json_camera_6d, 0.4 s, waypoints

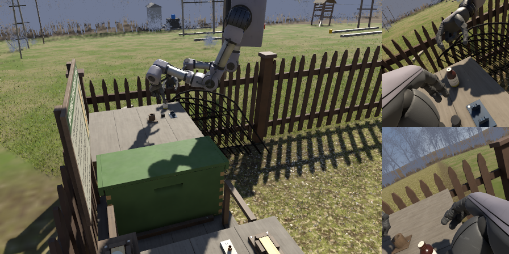R -146 -265 1933, -11 84 -53, -99 -7 10, 65, tips 15 6 124, 24 85 126, 5 87 125, -11 40 66, -27 37 59. L -171 -169 1727, 27 85 44, 32 36 -88, 67, tips 16 -4 125, 24 -86 125, 5 -87 125, -11 -40 66, -27 -38 60. Base. Camera 783, -1 -88 -47
{"right": {"position": [-0.146, -0.265, 1.933], "rotation": [-0.050, -0.533, -0.845, -0.992, -0.069, 0.102], "gripper": 0.065, "thumb": [0.015, 0.006, 0.124], "index": [0.024, 0.085, 0.126], "middle": [0.005, 0.087, 0.125], "ring": [-0.011, 0.040, 0.066], "little": [-0.027, 0.037, 0.059]}, "left": {"position": [-0.171, -0.169, 1.727], "rotation": [0.909, -0.378, 0.174, 0.317, 0.356, -0.879], "gripper": 0.067, "thumb": [0.016, -0.004, 0.125], "index": [0.024, -0.086, 0.125], "middle": [0.005, -0.087, 0.125], "ring": [-0.011, -0.040, 0.066], "little": [-0.027, -0.038, 0.060]}, "base": [0.000, 0.000, 0.000]}

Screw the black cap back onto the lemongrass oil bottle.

{"right": {"position": [-0.156, -0.224, 1.935], "rotation": [-0.058, -0.644, -0.763, -0.986, -0.081, 0.144], "gripper": 0.053, "thumb": [0.015, 0.012, 0.125], "index": [0.024, 0.080, 0.126], "middle": [0.005, 0.080, 0.125], "ring": [-0.011, 0.040, 0.067], "little": [-0.027, 0.038, 0.059]}, "left": {"position": [-0.175, -0.141, 1.759], "rotation": [0.986, -0.158, 0.052, 0.117, 0.438, -0.891], "gripper": 0.045, "thumb": [0.015, -0.015, 0.124], "index": [0.023, -0.074, 0.125], "middle": [0.005, -0.075, 0.125], "ring": [-0.011, -0.040, 0.066], "little": [-0.027, -0.038, 0.060]}, "base": [0.000, 0.000, -0.001]}
